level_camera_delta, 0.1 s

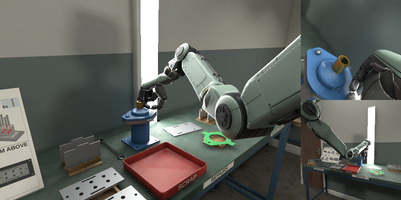R 4 268 762, -5 100 2, -88 -5 47, 0, tips 22 43 128, 24 69 131, 8 54 76, -13 50 69. Base. Camera 396, 0 28 96, 100 0 0

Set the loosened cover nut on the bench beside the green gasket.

R501499501t500506497i501493496m500500500r499502499 B500500500
